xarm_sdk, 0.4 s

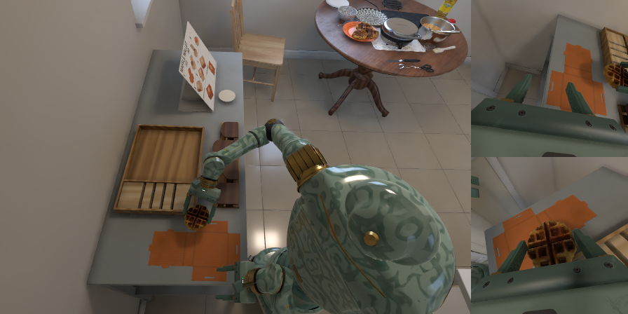R 401 -327 91, 55 58 -60, 73 -69 0, 92. L 402 -68 130, 69 -33 -65, -38 -92 6, 69. Base. Camera 437 46 1049, -24 -50 -84, -92 38 4
right.set_servo_cartesian([400.9, -326.6, 91.1, -180.0, -53.1, 46.7])
right.set_gripper_position(714)
left.set_servo_cartesian([401.6, -67.6, 129.9, 175.0, -49.6, -18.8])
left.set_gripper_position(530)
base.move(0.0, 0.0, 0.0)

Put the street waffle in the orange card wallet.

right.set_servo_cartesian([375.8, -251.6, 81.8, -180.2, -53.1, 62.3])
right.set_gripper_position(702)
left.set_servo_cartesian([393.5, -92.1, 78.3, 175.1, -49.6, -19.3])
left.set_gripper_position(246)
